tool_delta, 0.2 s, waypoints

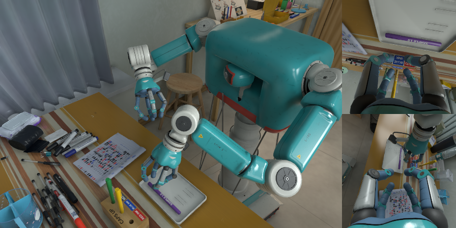R -58 493 625, 24 65 -72, -95 1 -30, 34, tips 0 -24 123, 24 0 123, 0 24 123, -24 0 123. L -48 594 446, -41 88 -24, 90 43 4, 34, tips 0 23 123, 23 0 123, 0 -24 123, -23 0 123. Base. Camera 680, 0 61 79, 100 0 0

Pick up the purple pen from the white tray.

R500500500i500500500m500501500r500500500 L503514502486499513501t500499500i500500500m500500500r500500500 B500500500
